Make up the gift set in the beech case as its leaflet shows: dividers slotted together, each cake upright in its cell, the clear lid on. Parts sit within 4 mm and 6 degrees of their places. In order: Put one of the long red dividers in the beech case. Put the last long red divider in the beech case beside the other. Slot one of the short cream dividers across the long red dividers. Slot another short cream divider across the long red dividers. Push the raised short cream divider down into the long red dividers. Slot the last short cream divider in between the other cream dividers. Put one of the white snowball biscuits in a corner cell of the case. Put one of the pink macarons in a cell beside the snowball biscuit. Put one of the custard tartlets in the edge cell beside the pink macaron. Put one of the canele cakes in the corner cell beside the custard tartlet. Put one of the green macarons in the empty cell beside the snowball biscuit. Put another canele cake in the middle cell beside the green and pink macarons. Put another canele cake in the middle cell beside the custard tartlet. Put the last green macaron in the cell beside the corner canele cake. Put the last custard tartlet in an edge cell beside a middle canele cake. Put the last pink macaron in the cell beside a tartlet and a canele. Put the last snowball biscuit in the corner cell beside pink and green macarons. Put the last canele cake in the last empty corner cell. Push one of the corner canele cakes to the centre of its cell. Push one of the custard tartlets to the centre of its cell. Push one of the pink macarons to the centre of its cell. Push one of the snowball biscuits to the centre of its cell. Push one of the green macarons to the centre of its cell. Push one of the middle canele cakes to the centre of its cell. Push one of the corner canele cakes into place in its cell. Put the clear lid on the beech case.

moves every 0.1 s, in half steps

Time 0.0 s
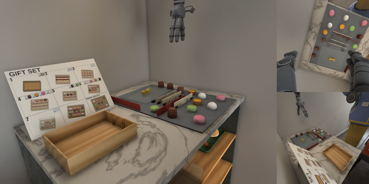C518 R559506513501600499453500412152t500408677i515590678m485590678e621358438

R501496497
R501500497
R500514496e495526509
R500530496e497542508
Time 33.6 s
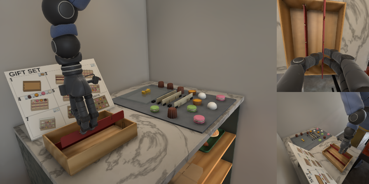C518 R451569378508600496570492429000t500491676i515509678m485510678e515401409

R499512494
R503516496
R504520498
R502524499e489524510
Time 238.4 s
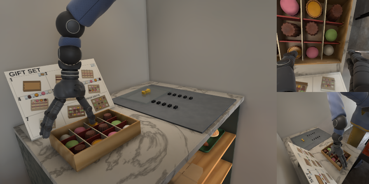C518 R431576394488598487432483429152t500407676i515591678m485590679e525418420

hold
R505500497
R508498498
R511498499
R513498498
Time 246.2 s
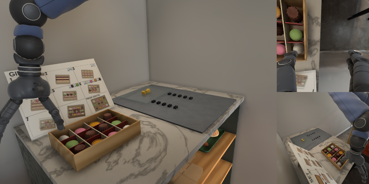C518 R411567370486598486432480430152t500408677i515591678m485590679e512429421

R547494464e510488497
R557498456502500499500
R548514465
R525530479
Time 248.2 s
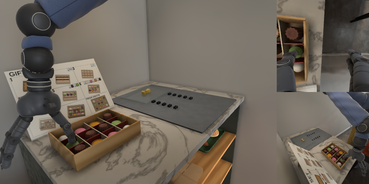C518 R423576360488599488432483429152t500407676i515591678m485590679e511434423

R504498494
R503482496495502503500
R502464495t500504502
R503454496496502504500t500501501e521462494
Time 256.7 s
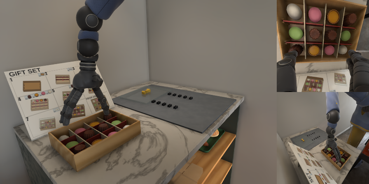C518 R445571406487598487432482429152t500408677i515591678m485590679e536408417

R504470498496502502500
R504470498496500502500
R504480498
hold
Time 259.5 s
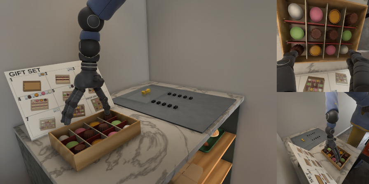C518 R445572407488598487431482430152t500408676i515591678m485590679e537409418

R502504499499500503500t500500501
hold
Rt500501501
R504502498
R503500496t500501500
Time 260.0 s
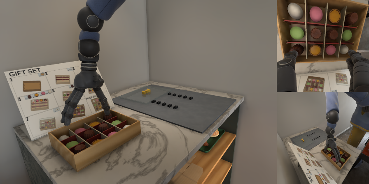C518 R445572407488598488431483430152t500407677i515591678m485590679e537409418

R502498495
R499496494
R498496492t500502501
R498498492
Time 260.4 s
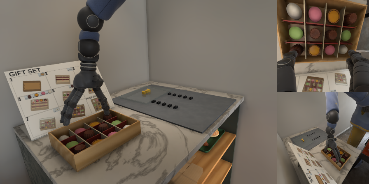C518 R445571406487598487431482430152t500407676i515591678m485590679e537409418

R501498493t500503501
R502498495
R500496496
R501488497t500503501
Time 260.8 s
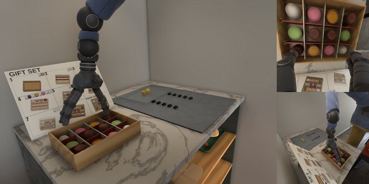C518 R444571405487598487431482430152t500408677i515591678m485590679e537409418

R504480498
R504474500496500502500t500501500
R504474500t500499500e506488495
R504482500t500498500
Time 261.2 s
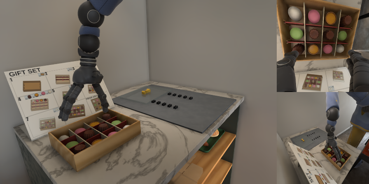C518 R445567405486598486432480430152t500409677i515591678m485590679e539406416

hold
Rt500499500
hold
hold
hold
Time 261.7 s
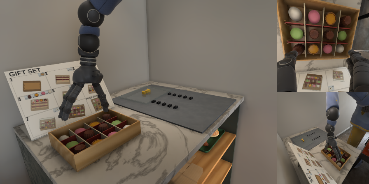C518 R445567405486598485432480430152t500408677i515591678m485590679e539406416

R513484505504500498500
R529468513508500494500
R550446524515500486500
R564434531520500481500
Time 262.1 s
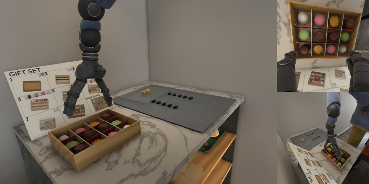C518 R451561409491599491431487429152t500408677i515591678m485590679e540399412

R556440528517500485500
R540458518512500488500
R521480512
hold
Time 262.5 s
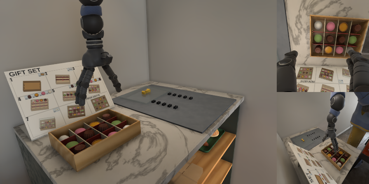C518 R459552413499600500430500428152t500408677i515591678m485590679e541389406

hold
hold
R493504490499500503500
R481514485496500504500
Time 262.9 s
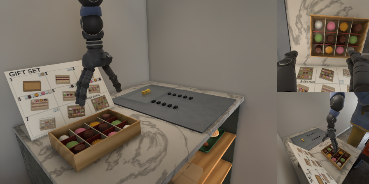C518 R458553413499600500430499428152t500408677i515591678m485590679e541390406

R462534477487500511500
R446552468482500518500e491568545
R446558468484500517500e489572546
R458552474488500512500e486566538
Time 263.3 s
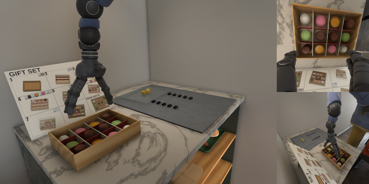C518 R448563408490599489431485429152t500408677i515591678m485590679e539401414

R475542481
R491532491498500505500
R500522496
R504514498
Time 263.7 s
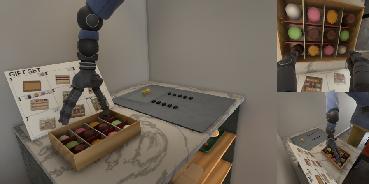C518 R444571405487598486432481430152t500408677i515591678m485590679e537409418

hold
Rt500501500
hold
hold
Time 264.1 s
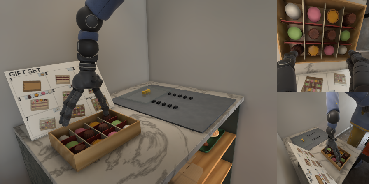C518 R444572405487598487431482429152t500407676i515591678m485590679e536409418

R504500498t500501500
R504496500
Rt500501500
R504496500
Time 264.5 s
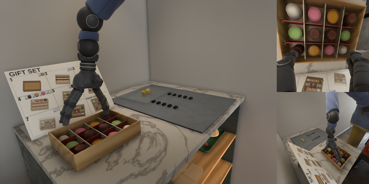C518 R445571406487598487431482430152t500408676i515591678m485590679e536409418

hold
R504498500
R504498500
R504496500
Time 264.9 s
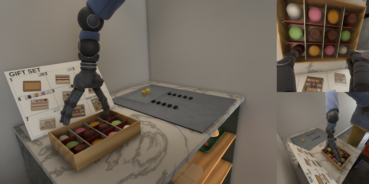C518 R445571406487598487432481430152t500409677i515591678m485590679e537409417

R504490498t500499500
R502480499
R502474499
R502474499498500501500
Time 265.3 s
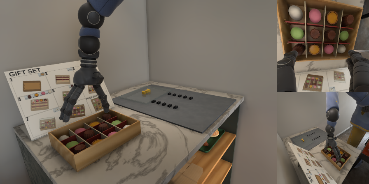C518 R445568406486598486432481430152t500408676i515591678m485590679e538407417

R502484499
hold
R502498499
hold
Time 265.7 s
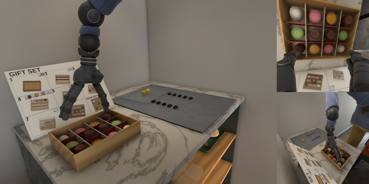C518 R445567406486598486432480430152t500408676i515591678m485590679e539406416

R504494500
R515484504504500498500
R528470511506500495500
R548448521513500487500
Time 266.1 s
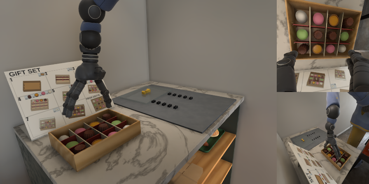C518 R449563408489599489431484429152t500408677i515591678m485590679e540402414

R563432527520500481500
R555438526518500482500
R538460517512500488500
R521480510
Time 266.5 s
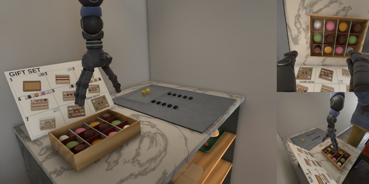C518 R459552413499600500430499428152t500408677i515591678m485590679e541390406

hold
hold
hold
R510498511500496500500t500504500i500496499m500496499e494500501
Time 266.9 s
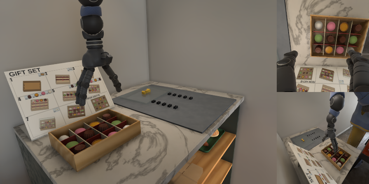C518 R459552414500600500431500428152t500408677i515590678m485590679e541389406

R520502530500492500500t500512500i500488499m500488499
R532506560500480500500t500512500
R544512583501468502500t500511500i500489500m500489500
R552514601503458501500t500508500i500488500m500488500
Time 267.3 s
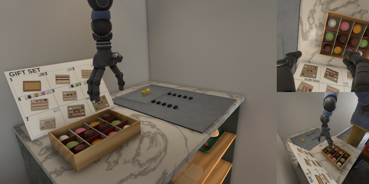C518 R466555428500600499444499417132t500422677i515577678m485576678e542388405

R557514606502450499500t500506500i500487500m500488500
R559514609502442499500t500505500i500488500m500488500e483506502
R558514608503438501500t500506500i500488500m500488500e478510504
R558514608503436501500t500507499i500488500m500488500e475514508
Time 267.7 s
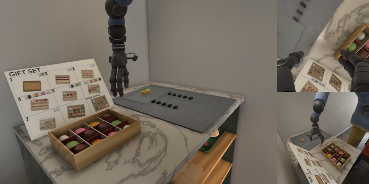C518 R478559452500600499485499401109t500429677i515561678m485561678e541388405

R557514606503436501500t500508499i500488500m500488500e469522513
R557514606503434501500t500509500i500488500m500488500
R555514607503434501500t500509500i500488500m500488500
R556514608503434501500t500510500i500488500m500488500
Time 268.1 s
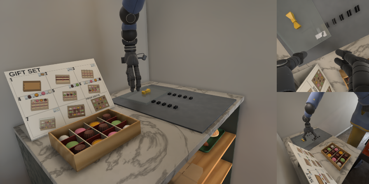C518 R490562475500600499533499406084t500440677i515547678m485547678e535391407

R558514608503436501500t500510500i500488500m500488500
R558514608503442501500t500510500i500488500m500488500
R557514606503446501500t500511500i500488500m500488500
R555514602503454501500t500512500i500488500m500488500
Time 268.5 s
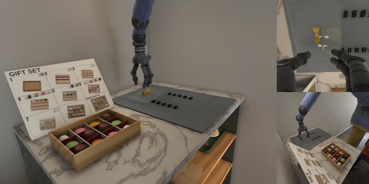C518 R502566498500600499569499428058t500452677i515533678m485533678e529401412

R548512592503462501500t500512500i500495500m500495500
R536508567503476501500t500512500i500495500m500495500
R525504541503486501500t500512500
R511500517t500501500
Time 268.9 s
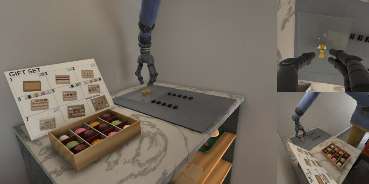C518 R509568511499600499580500440037t500467677i515527678m485527678e528410417

Rt500506498i500493498m500493498
R501496497502500499500t500502500i500499500m500499500
Rt500509498i500496499m500496499
Rt500501501i500503501m500503501
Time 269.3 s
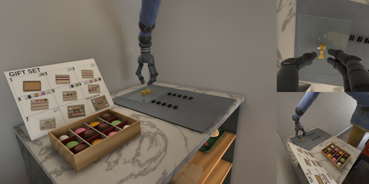C518 R509568512500600500580500441029t500472676i515524677m485524677e528411417

Rt500502500i500499500m500499500
R501498497t500500501i500503501m500503501
hold
R499498498
R499498498m500501500
hold
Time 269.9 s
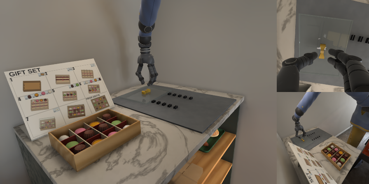C518 R509569512500600500580500440031t500472676i515526678m485526678e528411417

hold
R500510496500504500500
R498524492500508500500
R496538493500508500500
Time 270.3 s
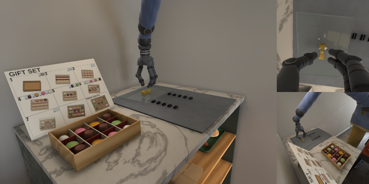C518 R508573511500600500578500438031t500472676i515526678m485526678e528413418

R497542495502506499500
R500540496
R501530497
R501512497
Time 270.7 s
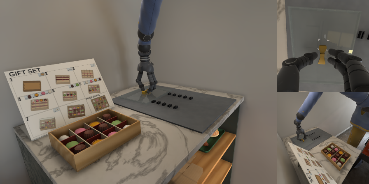C518 R508581511500600500577500436032t500472676i515526678m485526678e527418421

hold
hold
hold
Rt500504500i500495500m500496500
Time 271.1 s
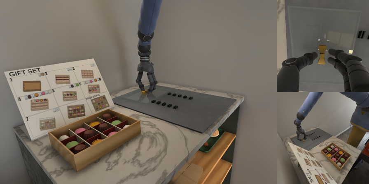C518 R508581510500600500577500436031t500472676i515526678m485526678e527418421

Rt500512500i500488500m500488500
Ri500488500m500488500
Rt500503499i500497499m500497499
Rt500508496i500493497m500494497
Rt500514493i500489495m500490495
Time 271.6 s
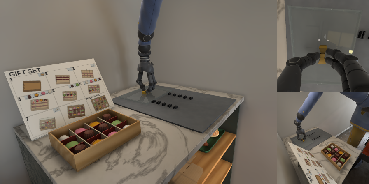C518 R508581510500600500577500436012t500482675i515517677m485517677e527418421

Rt500518492i500486494m500486494
R501484497t500520491i500484494m500484494
R501470497t500520491i500484493
R504450498i500483493m500484493
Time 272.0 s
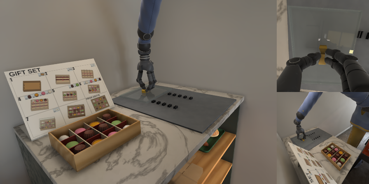C518 R508578510500600500577500436010t500483675i515516677m485516677e527416420

R504438498t500521490m500483493
R502442499
R501460497
R500480500
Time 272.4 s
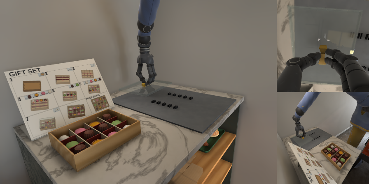C518 R508568510500600501577500436009t500484675i515516677m485516677e528410417

R500492500
hold
hold
hold
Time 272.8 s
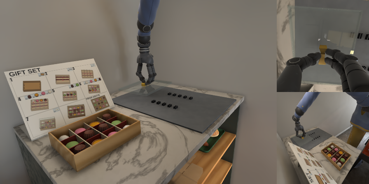C518 R508568511500600500577500436009t500484675i515516677m485516677e528409417

hold
R503494496
R504494498
hold
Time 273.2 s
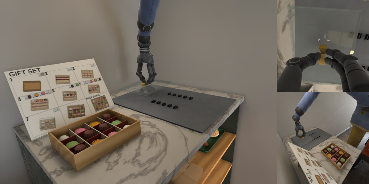C518 R508567510500600500577500436009t500484675i515516677m485516677e528409416

R501494497
R501494497
hold
R501494488
R502494472
